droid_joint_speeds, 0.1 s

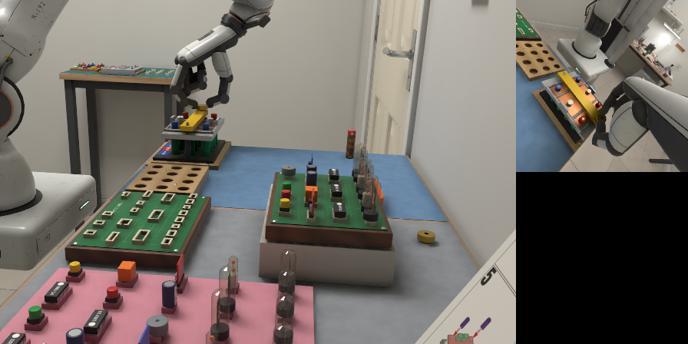R joints -45 29 80 -36 133 154, 374 360 89, 2 -1 -100, -93 -37 -1, 7, tips 24 46 154, 25 86 156, 9 63 90, -14 60 80, -31 59 73. Torso joints 366. Base. Camera 609 -862 338, -8 95 -31, 100 9 4

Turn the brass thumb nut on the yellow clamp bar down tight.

[0.12, -0.05, 0.08, 0.39, -0.24, 0.58, 0.95, 0.000, -0.021, 0.000, 0.000, 0.020, 0.000, 0.000, 0.000, 0.000, 0.000, 0.000, 0.000, 0.000, 0.000, 0.000, 0.000, 0.000, 0.000, 0.00]
